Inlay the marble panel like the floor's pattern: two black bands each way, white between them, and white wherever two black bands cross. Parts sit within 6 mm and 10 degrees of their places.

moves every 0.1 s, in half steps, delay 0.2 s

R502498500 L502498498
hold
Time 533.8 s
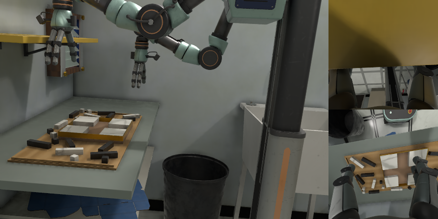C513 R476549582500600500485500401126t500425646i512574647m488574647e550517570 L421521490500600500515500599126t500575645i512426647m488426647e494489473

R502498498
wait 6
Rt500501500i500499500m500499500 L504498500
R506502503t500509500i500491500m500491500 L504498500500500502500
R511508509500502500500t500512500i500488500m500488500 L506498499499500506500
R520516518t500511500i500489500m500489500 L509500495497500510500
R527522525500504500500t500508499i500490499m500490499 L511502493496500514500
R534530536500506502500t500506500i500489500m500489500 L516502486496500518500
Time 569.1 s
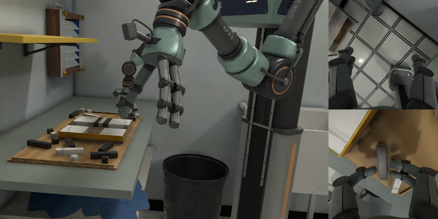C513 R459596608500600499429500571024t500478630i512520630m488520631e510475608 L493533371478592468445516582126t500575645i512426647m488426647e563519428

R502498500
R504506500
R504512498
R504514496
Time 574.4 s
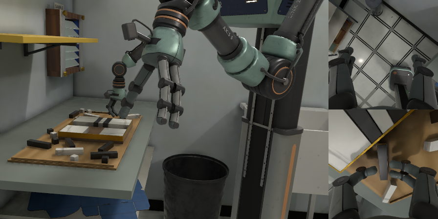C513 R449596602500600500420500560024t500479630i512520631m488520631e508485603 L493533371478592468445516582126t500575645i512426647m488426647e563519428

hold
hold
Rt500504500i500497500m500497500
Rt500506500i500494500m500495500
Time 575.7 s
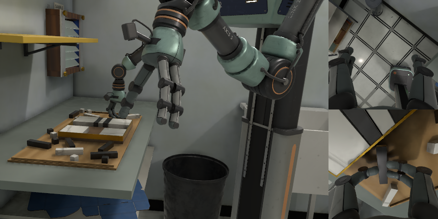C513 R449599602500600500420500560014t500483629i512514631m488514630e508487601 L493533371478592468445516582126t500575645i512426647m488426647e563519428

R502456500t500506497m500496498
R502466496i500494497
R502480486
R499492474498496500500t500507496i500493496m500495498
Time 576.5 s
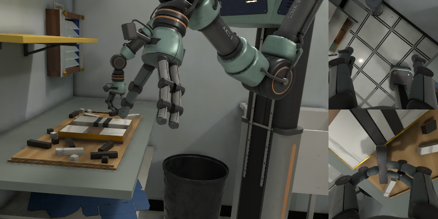C513 R448588596500600499418500557014t500483630i512514631m488514631e504473607 L493533372478592468445516582126t500575645i512426647m488426647e563519428

R484498392500464500500
R484496392500462502500t500511493i500490494m500492496
R484496392500464502500
R484498392500466500500
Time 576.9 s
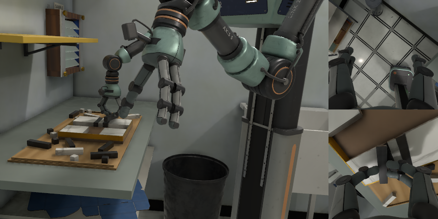C513 R445588574500600500407501538013t500483630i512514631m488514631e507487600 L493533371478592468445516582126t500575645i512426647m488426647e563519428

R486498396500470500500
R489498404500478500500
R492500425500484500500
R495502455500490500500
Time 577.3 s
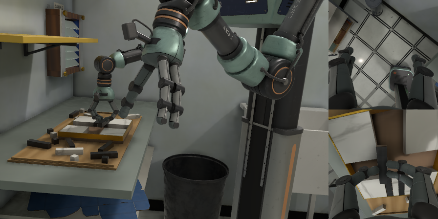C513 R441588553500600500401500516013t500483630i512514631m488514631e508504586 L493533371478592468445516582126t500575645i512426647m488426647e563519429

R498500480
R501498494
R502498498500500502500
hold
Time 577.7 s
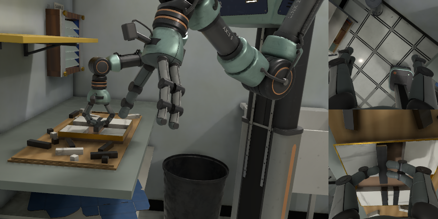C513 R439588539500600500400500505013t500483630i512514631m488514631e507511575 L493533371478592468445516582126t500575645i512426647m488426647e563519429

hold
R504500500
R504504500
R504510500
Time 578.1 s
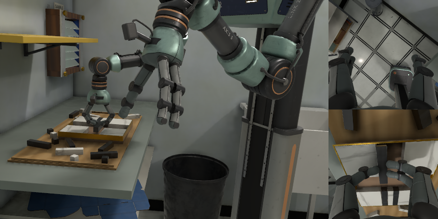C513 R439589539500600500400500505013t500483630i512514631m488514631e508512575 L493533372478592468445516582126t500575645i512426647m488426647e563519429

R502516500
R504518498
R504516496
R506510497
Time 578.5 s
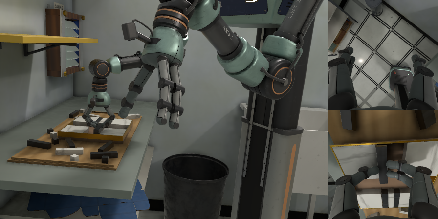C513 R439591539500600500400500505013t500483630i512514631m488514631e508512574 L493533371478592468445516582126t500575645i512426647m488426647e563519429

R504504498t500510494i500491495m500493497
Rt500504498i500496498m500497499
Rt500499500i500501500m500501500
Rt500498500i500502500m500502500
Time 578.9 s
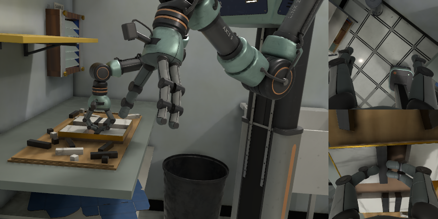C513 R440594538500600500400500505013t500483630i512514631m488514631e509514572 L493533371478592468445516582126t500575645i512426647m488426647e563519429

Rt500496500i500504500m500504500
Rt500495500i500506500m500506500
hold
Rt500499499
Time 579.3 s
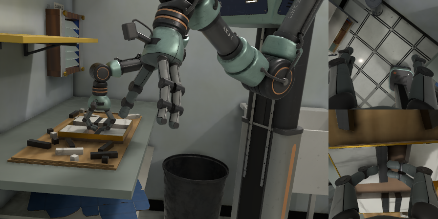C513 R440594539500600500400500505017t500481630i512516631m488516631e509514572 L493533371478592468445516582126t500575645i512426647m488426647e563519429

hold
R504498498i500500499
hold
R505494494
R507486489500502500500
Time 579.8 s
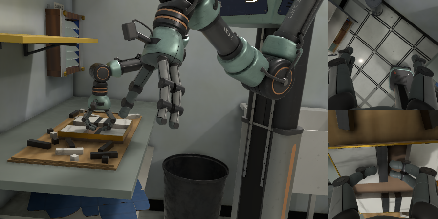C513 R440594538500600500400500505024t500478629i512520631m488521631e509514572 L493533371478592468445516582126t500575645i512426647m488426647e563519429

R515482472500506500500
R524482448500510500500
R533486423500514500500
R539494408500518500500
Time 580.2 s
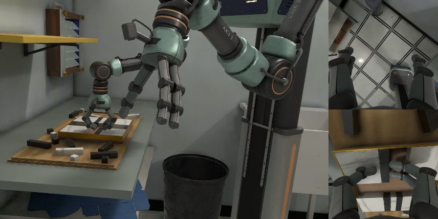C513 R440593537500600500400500506024t500479629i512520630m488521631e510514571 L493533371478592468445516582126t500575645i512426647m488426647e563519429

R541504406500518500500
R538512414500516500500
R529516439500512500500
R519516460500508500500
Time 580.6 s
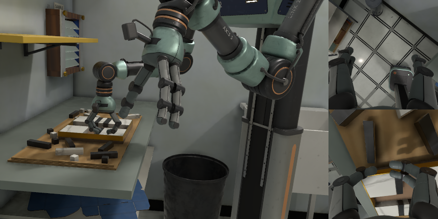C513 R449592517500600500402500519024t500479629i512520630m488521631e516521558 L493533371478592468445516582126t500575645i512426647m488426647e563519429

R508510483
hold
hold
hold
